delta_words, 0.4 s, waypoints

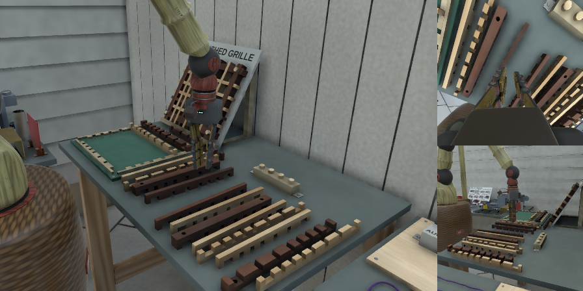R -32 441 942, 0 100 0, 94 0 -33, 18. Base. Camera 1386, 1 39 92, 100 -2 0

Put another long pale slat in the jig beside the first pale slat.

R right 81 near 127 cw 21 B500500500
